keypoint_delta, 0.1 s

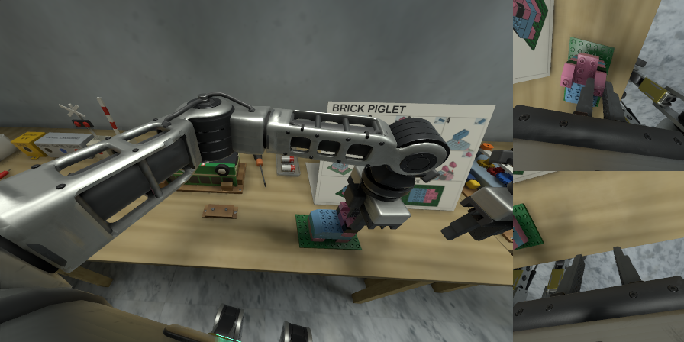R 417 334 146, 0 100 0, 100 0 -3, 46. L 222 354 185, 7 100 0, -3 0 -100, 15. Base. Head 12 46. Camera 465, 0 72 69, 100 0 0

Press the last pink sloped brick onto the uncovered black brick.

R500500500 L499506501502499512501499483
